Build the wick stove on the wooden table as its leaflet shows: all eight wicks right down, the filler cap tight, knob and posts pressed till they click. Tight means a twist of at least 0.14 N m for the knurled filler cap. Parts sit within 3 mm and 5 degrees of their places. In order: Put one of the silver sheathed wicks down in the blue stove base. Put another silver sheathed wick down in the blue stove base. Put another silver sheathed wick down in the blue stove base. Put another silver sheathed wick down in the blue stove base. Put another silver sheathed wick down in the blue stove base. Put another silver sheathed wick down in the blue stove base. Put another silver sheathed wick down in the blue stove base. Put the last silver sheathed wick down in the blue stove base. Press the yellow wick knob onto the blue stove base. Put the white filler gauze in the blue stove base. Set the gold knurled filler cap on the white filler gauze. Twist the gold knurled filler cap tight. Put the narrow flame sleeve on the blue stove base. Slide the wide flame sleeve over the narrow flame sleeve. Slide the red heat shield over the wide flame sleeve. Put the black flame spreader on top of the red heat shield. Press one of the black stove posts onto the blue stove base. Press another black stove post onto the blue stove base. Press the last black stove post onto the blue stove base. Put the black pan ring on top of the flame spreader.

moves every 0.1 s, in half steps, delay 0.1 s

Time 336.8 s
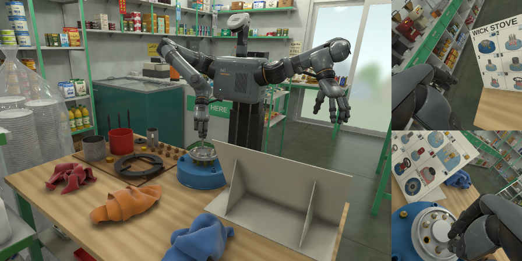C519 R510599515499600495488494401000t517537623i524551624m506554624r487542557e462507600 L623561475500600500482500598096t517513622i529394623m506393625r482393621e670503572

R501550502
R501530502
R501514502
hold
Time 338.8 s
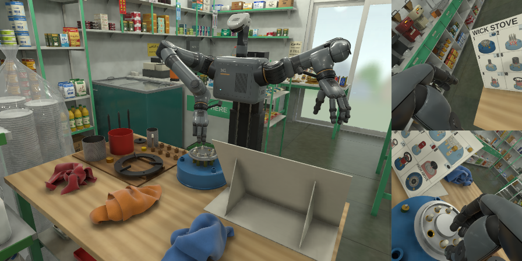C519 R508603516500600494487494401024t517527623i525567625m506567624r487541567e461511599 L623561475500600500482500598096t517513622i529394623m506393625r482393621e670503572

R437494545502522499500
R426500555502528499500
R420506560503532501500
R416506562503532501500
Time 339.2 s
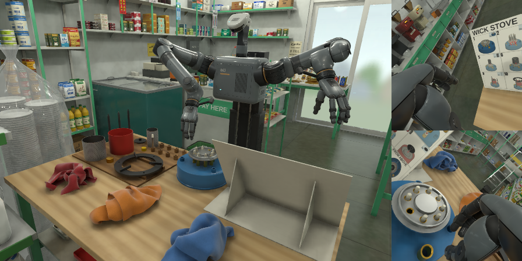C519 R494602527499600495470495405024t517527623i525567625m506567624r487541567e456508610 L623561475500600500482500598096t517513622i529394623m506393625r482393621e670503572

R415510563504532498500
R416512562504532498500e481496562
R417512564504532500500
R418510561503532501500
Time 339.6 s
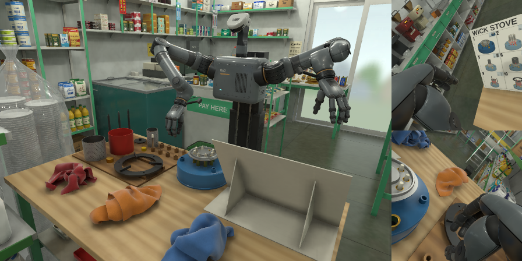C519 R476604541499600497447497415024t517527623i525567625m506567624r487541567e450507624 L623561475500600500482500598096t517513622i529394623m506393625r482393621e670503572

R416512562502532499500
R416512562504532498500
R420512560504530498500
R432510552503526501500
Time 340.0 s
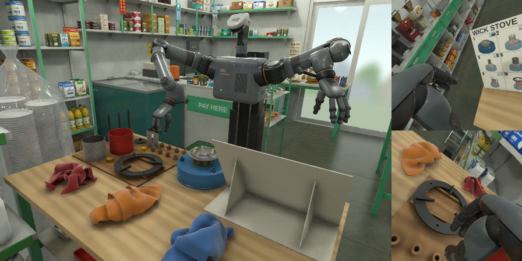C519 R457607555500600499428499431024t517527623i525567625m506567624r487541567e447508639 L623561475500600500482500598096t517513622i529394623m506393625r482393621e670503572

R443508543503522501500e500502533
R457506531502518499500e502498523
R470504521500512500500
R487502510
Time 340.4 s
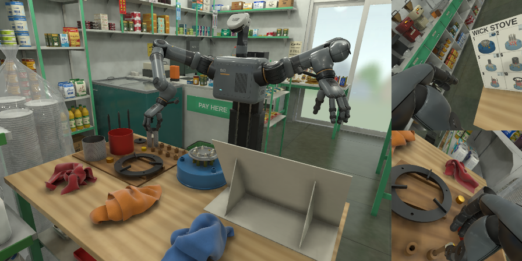C519 R446608564501600500418500443024t517527623i525567625m506567624r487541567e447509648 L623561475500600500482500598096t517513622i529394623m506393625r482393621e670503572

hold
R500500500
L500500500
Rt500503500i500496499m500498500
R500512500t500505500i499494499m500496500
R500524500m500496500
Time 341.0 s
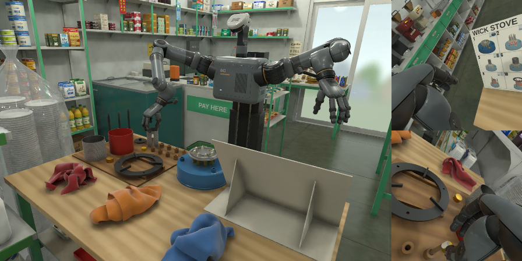C519 R445609565500600500418500443023t517527623i525566625m506567624r487541567e447509649 L623561475500600500482500598096t517513622i529394623m506393625r482393621e670503572

R499532498t500504500i500496500m500496500
R499532498t500504500i500497500m500496500
R500522500t500504500i500497500m500496500
R501512502t500504500i500496500m500496500
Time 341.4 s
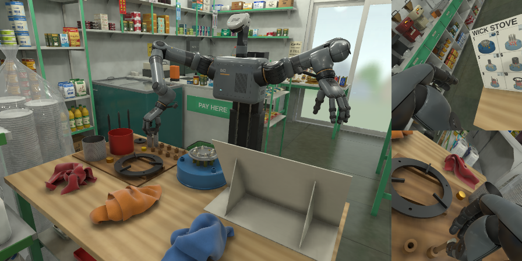C519 R445615564500600500418500443012t517532623i525560624m506562624r487541567e446511645 L623561475500600500482500598096t517513622i529394623m506393625r482393621e670503572

Rt500504500m500496500
Rt500504500i500496500m500495500
Rt500504500i500496500m500495500
Rt500499500i500496500m500501500
